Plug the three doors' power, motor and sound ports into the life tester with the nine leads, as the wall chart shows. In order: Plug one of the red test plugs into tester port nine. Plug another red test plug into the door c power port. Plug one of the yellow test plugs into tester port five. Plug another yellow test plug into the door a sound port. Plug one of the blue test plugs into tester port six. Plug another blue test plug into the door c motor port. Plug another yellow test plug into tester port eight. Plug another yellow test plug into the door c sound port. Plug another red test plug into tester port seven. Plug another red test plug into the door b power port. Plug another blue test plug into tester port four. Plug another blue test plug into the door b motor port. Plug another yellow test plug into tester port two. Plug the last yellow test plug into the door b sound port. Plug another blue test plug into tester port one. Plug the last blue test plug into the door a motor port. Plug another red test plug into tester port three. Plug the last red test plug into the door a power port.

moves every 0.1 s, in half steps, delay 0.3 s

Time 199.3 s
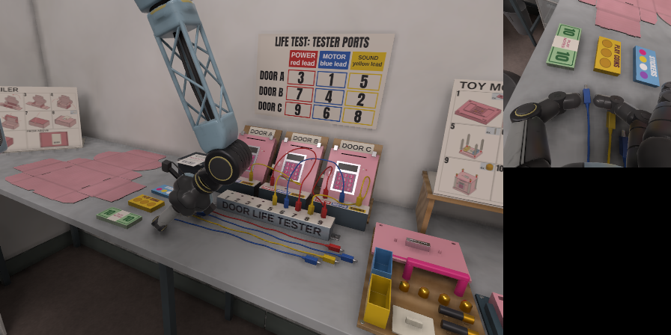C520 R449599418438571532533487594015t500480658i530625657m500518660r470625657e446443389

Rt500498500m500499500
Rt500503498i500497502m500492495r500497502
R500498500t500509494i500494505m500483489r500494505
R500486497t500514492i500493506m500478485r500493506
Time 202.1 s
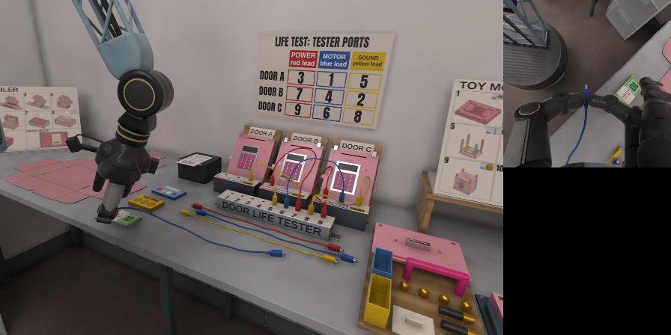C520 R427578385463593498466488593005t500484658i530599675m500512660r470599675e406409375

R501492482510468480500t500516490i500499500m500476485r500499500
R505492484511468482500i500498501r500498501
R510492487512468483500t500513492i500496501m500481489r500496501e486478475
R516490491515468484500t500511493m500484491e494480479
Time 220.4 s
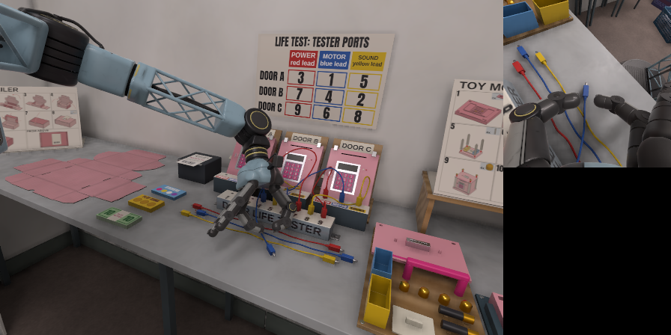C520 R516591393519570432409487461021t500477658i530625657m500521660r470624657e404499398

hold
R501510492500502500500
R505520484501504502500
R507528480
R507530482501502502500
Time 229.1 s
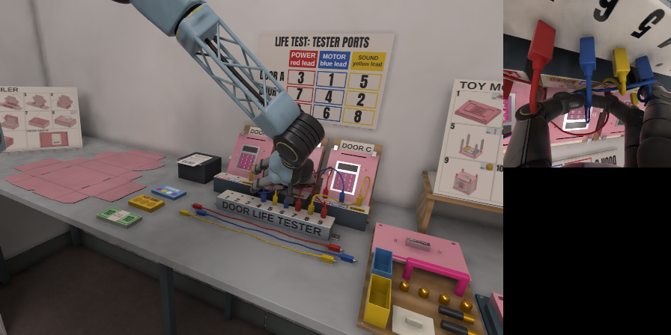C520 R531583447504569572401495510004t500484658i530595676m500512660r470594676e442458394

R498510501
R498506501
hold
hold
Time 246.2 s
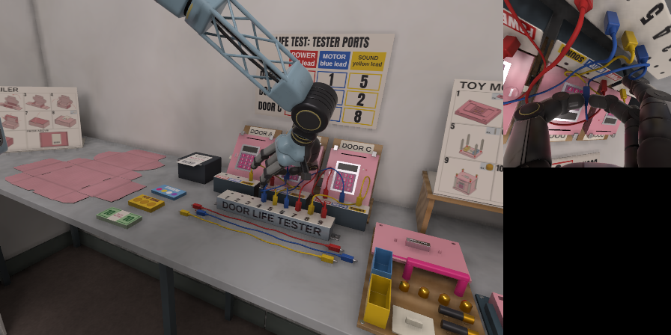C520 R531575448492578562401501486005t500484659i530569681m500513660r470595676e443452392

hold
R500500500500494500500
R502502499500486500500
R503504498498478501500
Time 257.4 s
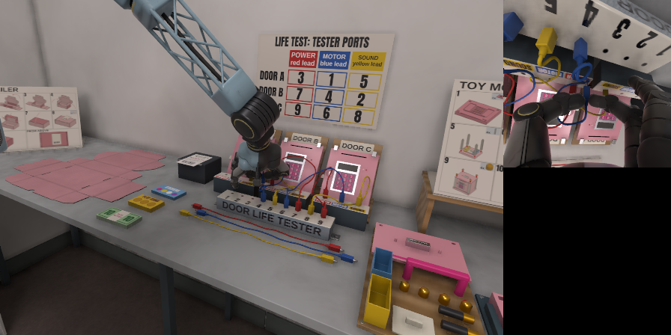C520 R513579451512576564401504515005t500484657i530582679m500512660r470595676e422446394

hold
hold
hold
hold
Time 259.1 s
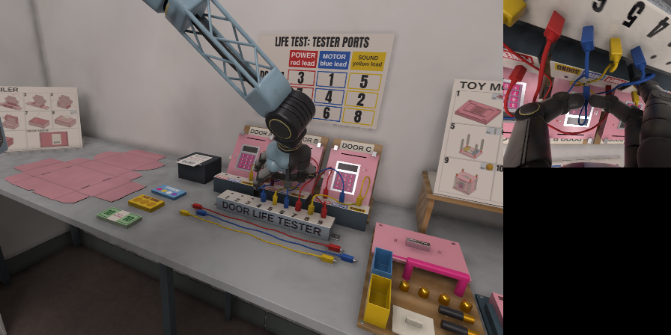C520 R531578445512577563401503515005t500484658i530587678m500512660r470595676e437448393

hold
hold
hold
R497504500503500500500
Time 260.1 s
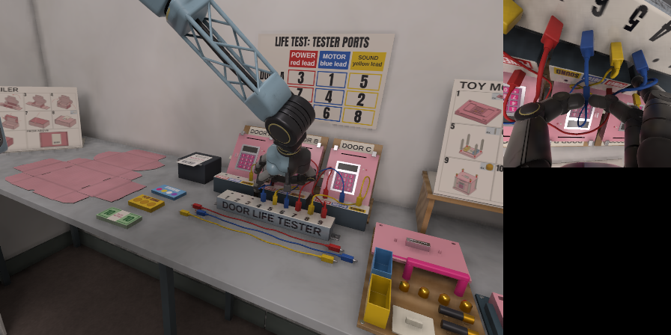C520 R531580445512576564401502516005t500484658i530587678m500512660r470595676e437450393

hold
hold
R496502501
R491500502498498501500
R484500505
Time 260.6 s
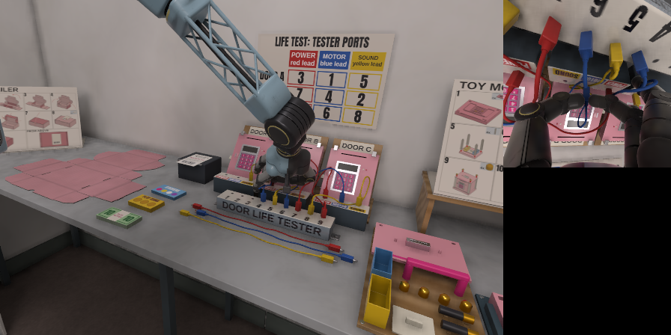C520 R531580445512575565401502516005t500484658i530587678m500512660r470595676e437450393

R476500508
R470500507
R469502506
R471502505
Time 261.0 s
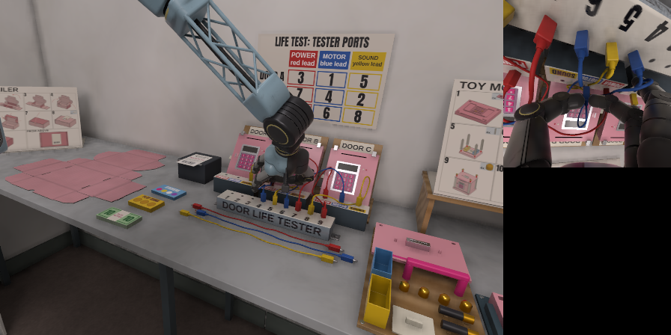C520 R529580446511576564401502515005t500484658i530587678m500512660r470595676e436449393

R471500505e472498503
R469502506
R470502510
R471502512500500500500
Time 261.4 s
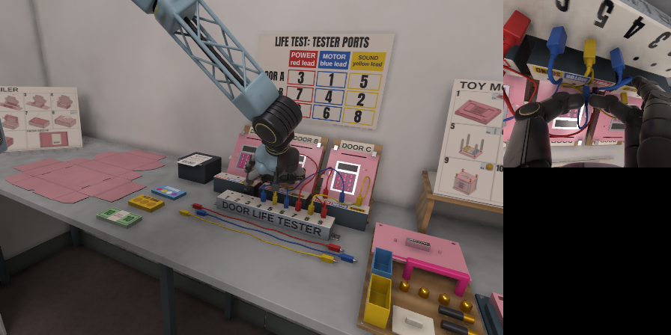C520 R523580447511576564401502515005t500484658i530587678m500512660r470595676e430448393

R474502512
R474502512
R478502511
R489500506
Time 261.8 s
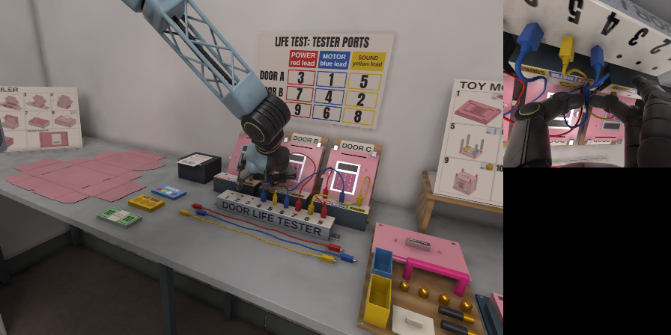C520 R517580449511576564401502515005t500484658i530587678m500512660r470595676e425447394

hold
hold
hold
hold
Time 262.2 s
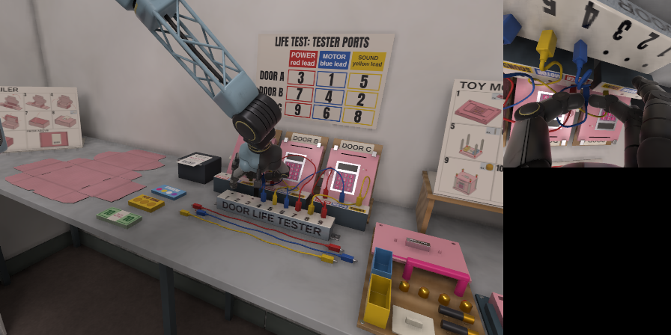C520 R513580451511576564401502515005t500484658i530587678m500512660r470595676e423446394

R503496498
R508492497
R521484494500498500500
R531478491500492500500
R544482489500482500500
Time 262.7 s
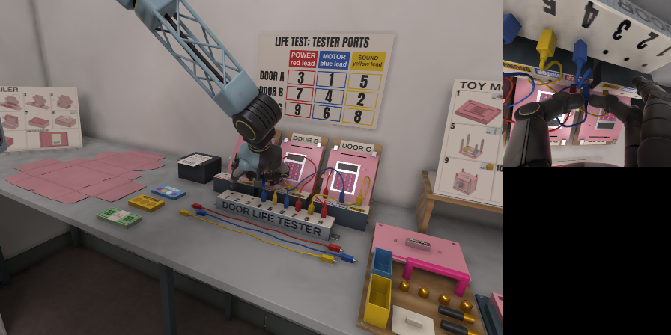C520 R514579450511576564401502515005t500484658i530587678m500512660r470595676e424446394

R552492489500474500500e566520498
R556502490500470500500e572532498
R551506491500472500500
R536506495501482502500
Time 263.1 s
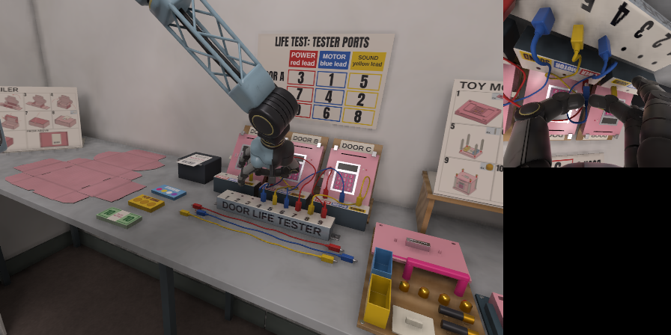C520 R522576448504576565400502503005t500484658i530587678m500512660r470595676e433446393

R522508496501492502500
hold
R504500499
hold
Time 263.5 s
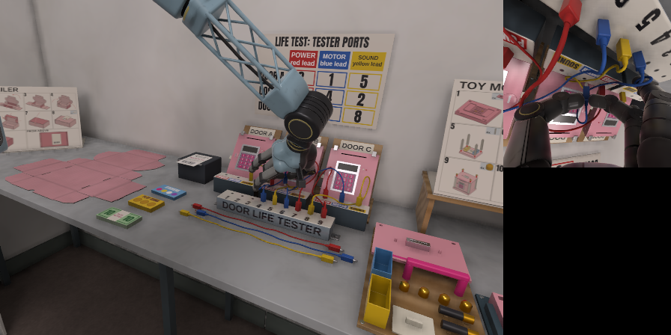C520 R530578447494576565401502489005t500484658i530587678m500512660r470595676e445452392

R500500500
hold
hold
R502506499
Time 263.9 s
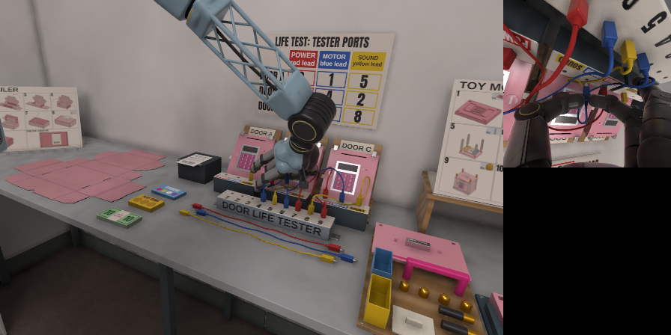C520 R531578447494576565401502489005t500484658i530587678m500512660r470595676e445452392

R502510499500500503500
R500512500498500504500
R497508502498500504500
R490504507
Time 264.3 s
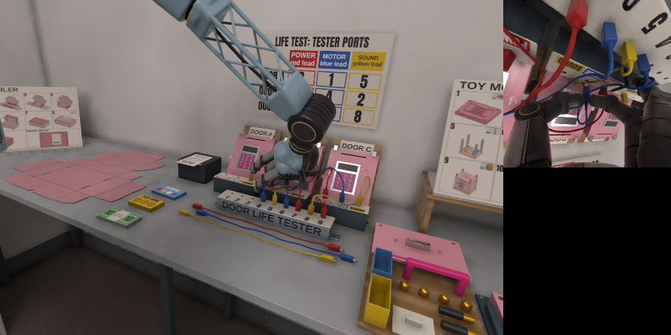C520 R531579447493576565401501489005t500484658i530587678m500512660r470595676e446453392

R486502511
R482500513
R481502512
R478502504
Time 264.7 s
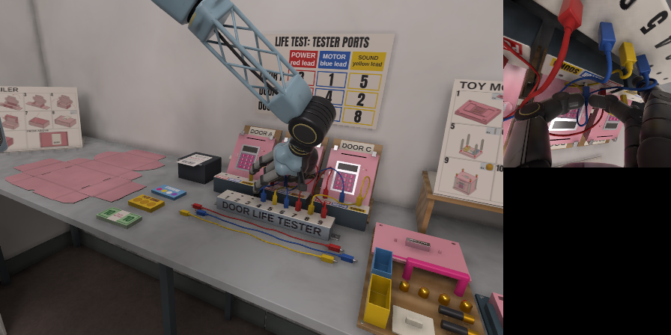C520 R529580448492577564401499489005t500484658i530587678m500512660r470595676e446453392

R476502495
R477502493
R477502493
R476502495e480496503
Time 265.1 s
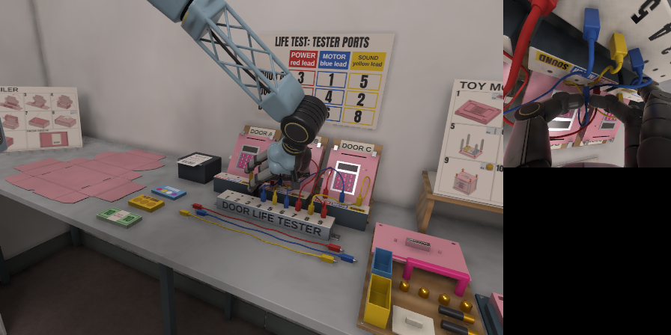C520 R525580449492577564401499489005t500484658i530587678m500512660r470595676e442452392

R476502498e478500504
R479502499
R483502500
R488502501
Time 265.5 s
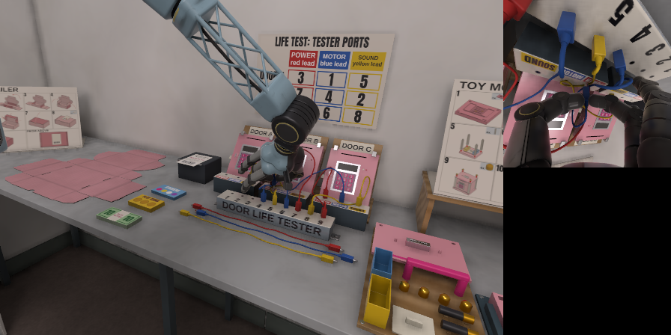C520 R520580448493577564401499489005t500484658i530587678m500512660r470595676e439451393

hold
R496502501
hold
hold
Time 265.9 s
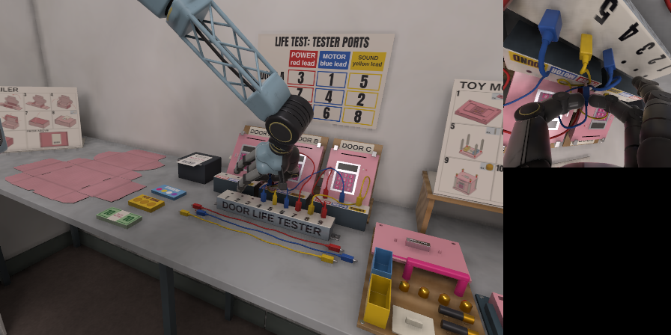C520 R518580448493577564401499489005t500484658i530587678m500512660r470595676e437450393

hold
R500496500
R502488499
R513482498
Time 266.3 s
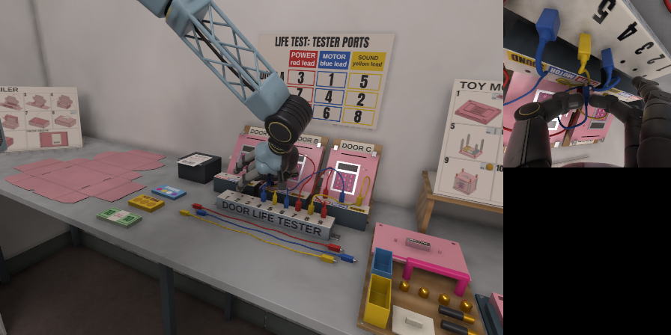C520 R518580448492577564401499489005t500484658i530587678m500512660r470595676e437450393

R528482494
R548488494
R558494494
R548502494
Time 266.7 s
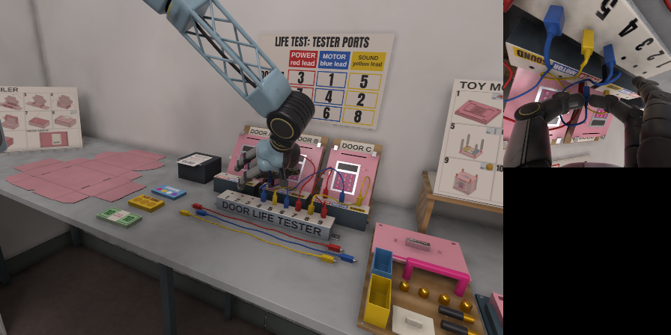C520 R520577448492577564401499489005t500484658i530587678m500512660r470595676e438448392

R529506498
R512504499
R504502499
R502500499
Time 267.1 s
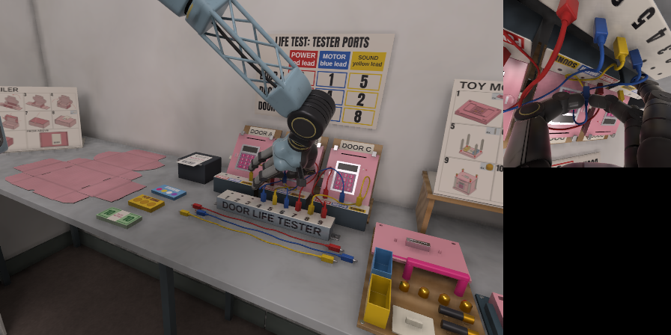C520 R530577447492577564401499489005t500484658i530587678m500512660r470595676e446451391

hold
hold
R501504502503500500500
R501510502504500499500
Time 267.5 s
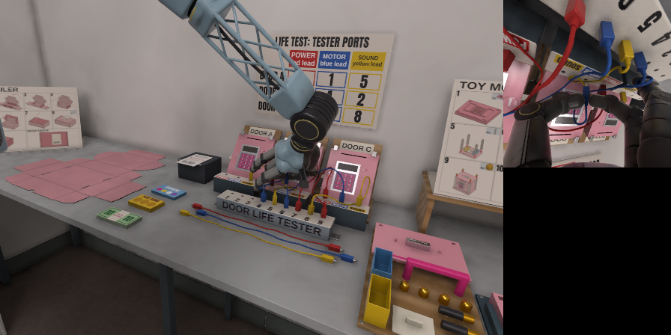C520 R530578447492577564401499489005t500484658i530587678m500512660r470595676e447451391

R504514505504500499500
R503510508504498499500e505518504
R504506512503492498500
R505504516502488499500
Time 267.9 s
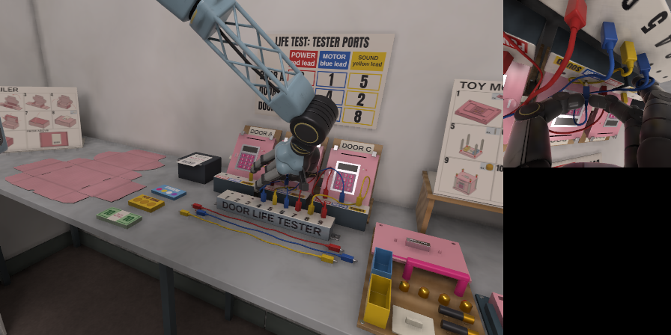C520 R531579448492575566401499489005t500484658i530587678m500512660r470595676e448453391

R509502518502484499500
R509502516502482499500
R507500512502486499500
R505496506
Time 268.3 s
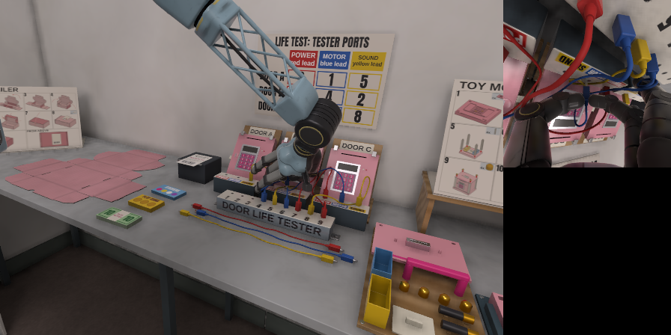C520 R532580451487575565402500481005t500484658i530589677m500512660r470595676e451456391

R501488502
R499482498500504500500
R493482488500514500500
R487490477500524500500
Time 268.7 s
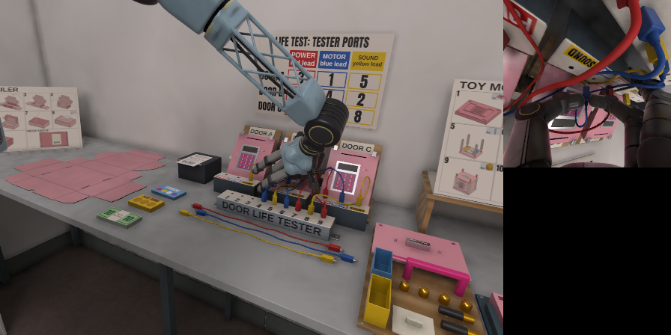C520 R532579452483574565403500475005t500484658i530589677m500512660r470595676e453458391

R489498473500530500500
R493504478500528500500
R498504487500516500500
R499502496500506500500
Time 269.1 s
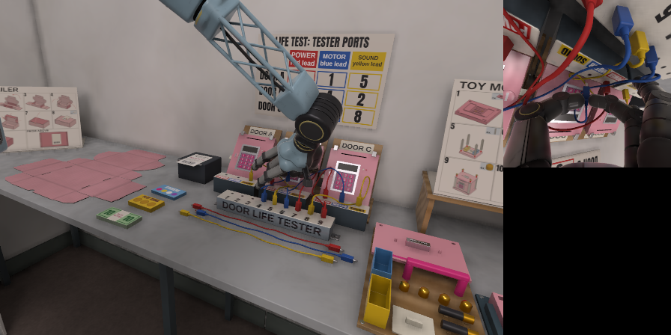C520 R531577449493574567400500490005t500484658i530588678m500512660r470595676e447451391

hold
hold
hold
hold
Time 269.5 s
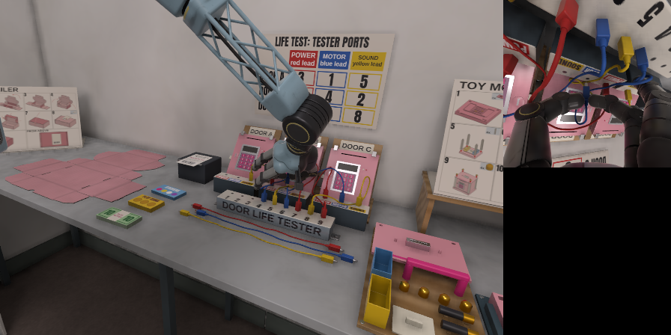C520 R531578447499574567400500498005t500484658i530588678m500512660r470595676e445450391

R498504504498498501500
R498510507495496504500
R498514507
R499516506498498501500e501518504
R498514501
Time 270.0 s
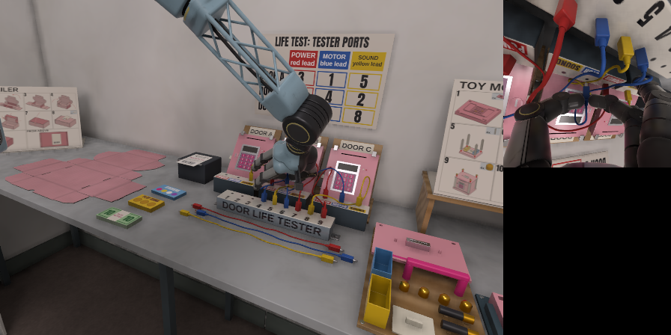C520 R530579448497575566400499497005t500484658i530588678m500512660r470595676e445451391

R500510500
hold
hold
hold
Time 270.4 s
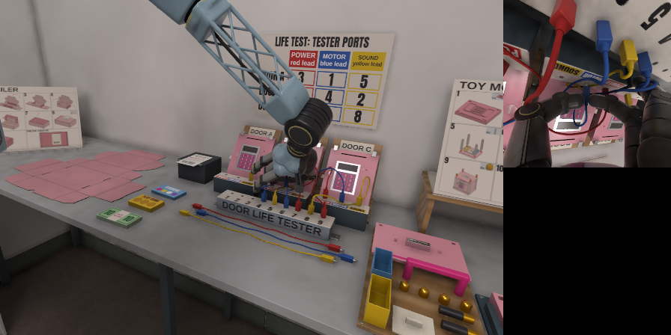C520 R531581448496576565400498496005t500484657i530588678m500512660r470595676e446453392

hold
R500510503498490501500
R500516503498484501500
R501516502501494502500
R498516501501506502500
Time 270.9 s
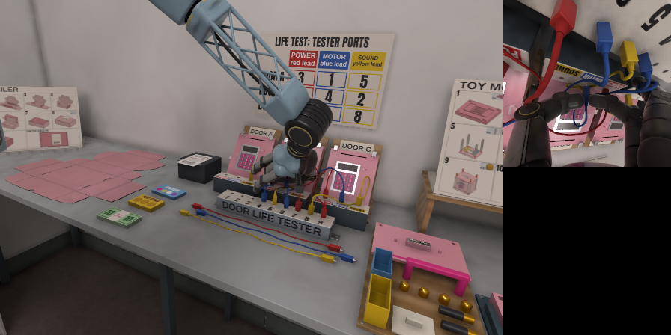C520 R530581448495576565400498495005t500484657i530588678m500512660r470595676e447454392

R498514501500502500500
R500512503500490500500
R500512503500490500500
hold
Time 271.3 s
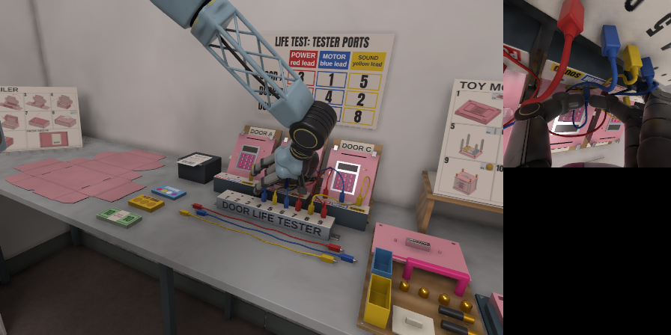C520 R530583448493576565400498492005t500484657i530588678m500512660r470595676e448455392

R498512501
hold
R498510501
R498506501
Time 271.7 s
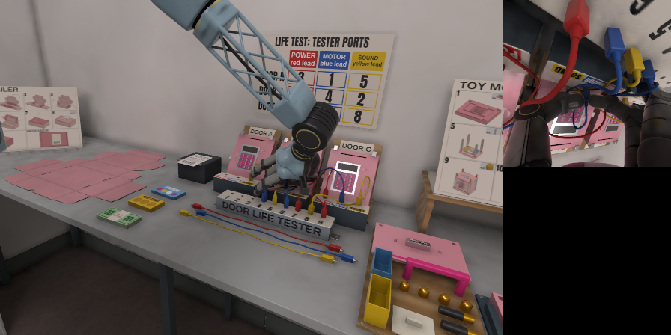C520 R531583448490576564401498487005t500484657i530588678m500512660r470595676e449456392

hold
hold
R498500501
R500496500
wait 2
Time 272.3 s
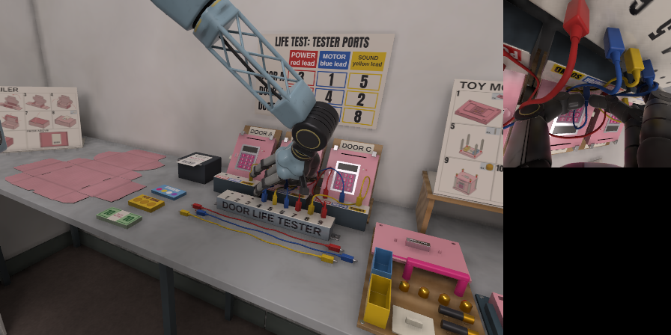C520 R531583448490576564401498487005t500484657i530588678m500512660r470595676e449456392

Rt500500501i500534481m500497498r500523486
R500500500t500496500i500537479m500507500
Rt500492501m500511500r500519488
Rt500493500m500511500r500511492
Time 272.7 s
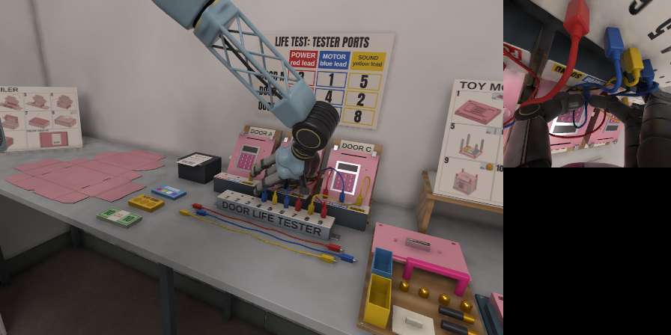C520 R531582448490576564401498487006t500483658i530596675m500512660r470600674e449455391

R500502500i500503497m500505500r500508494
R500500500t500499499i500501499m500499500r500506495
R500496497t500501500
R501490494
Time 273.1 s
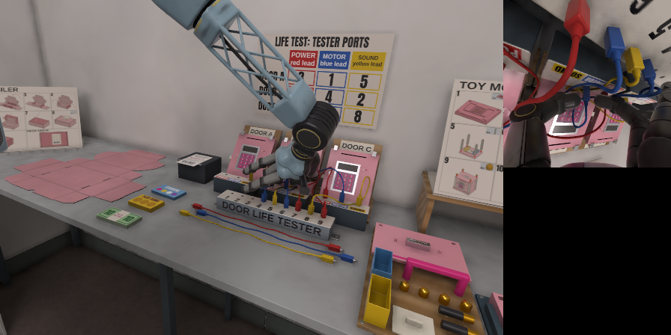C520 R531583448490576564401498487024t500476658i530624657m500523660r470621660e449456391

R502478489497500500500t500501500
R504468485494500499500e486478498
R506466485487500500500e480482500
R509472486479500499500
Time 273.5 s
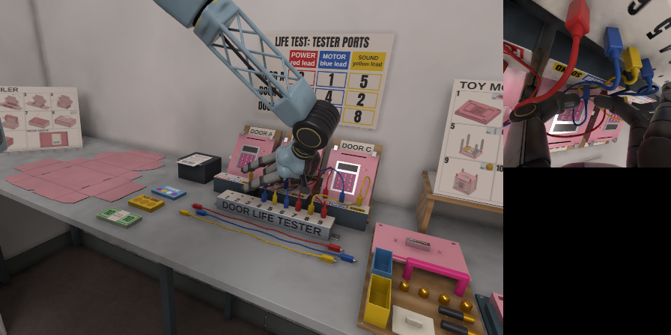C520 R531581447490577564401498487020t500477658i530625656m500521660r470624657e449454391

R513480490469498496500
R512486496465498497500
R513490498462500496500
R516490498461500495500
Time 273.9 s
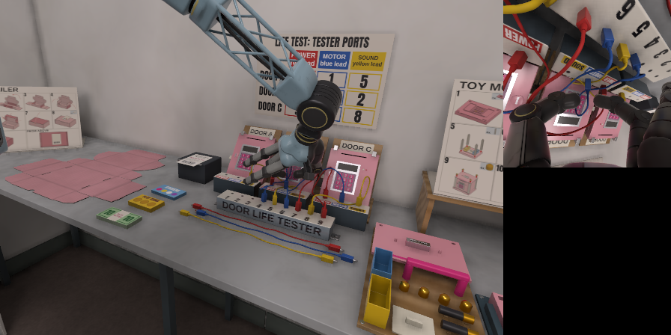C520 R533575444491585552401497487020t500477658i530625657m500521660r470624657e444451392

R513488498464498495500
R513482498466500495500
R510470497474500495500
R504458499482500496500
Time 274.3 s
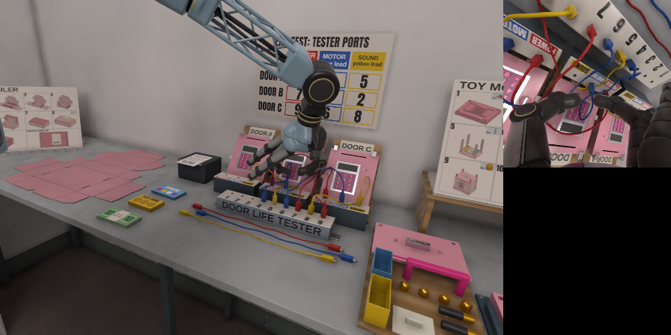C520 R535572443493596527401497487020t500477658i530625657m500521660r470624657e440455394

R502460499
R502470499496500501500
R502484499
R500492500
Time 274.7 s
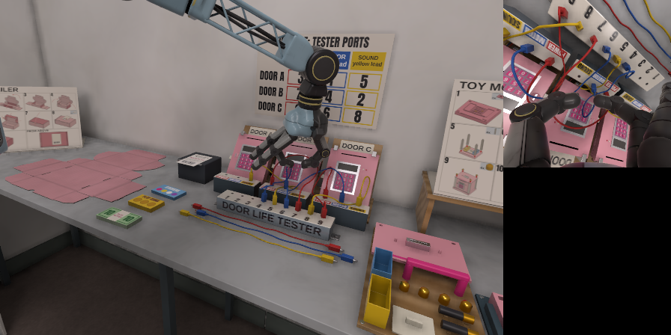C520 R537565442496599514401497487020t500477658i530625657m500521660r470624657e438456394

hold
hold
hold
R493502498499504498500
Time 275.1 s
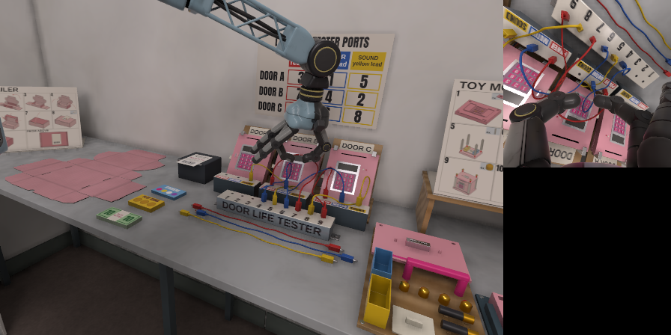C520 R537562442495599513401497488020t500477658i530625657m500521660r470624657e438455394

R484502495494512499500
R470504493490520500500
R461504492488528501500
R453506491487532502500e453518511
R449506489484534505500
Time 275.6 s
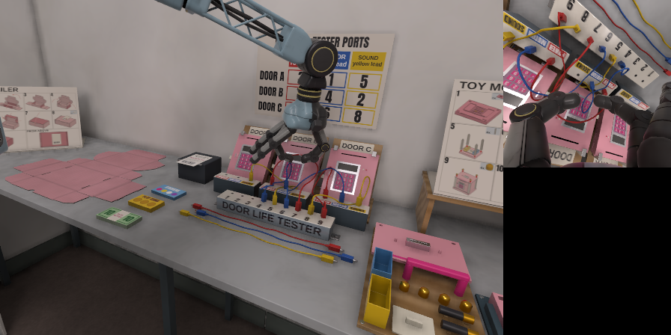C520 R535563442496599510400497494020t500477658i530625657m500521660r470624657e434456395

R449506489484536505500
R452506489484536505500
R452506489483536508500
R452506489484536509500
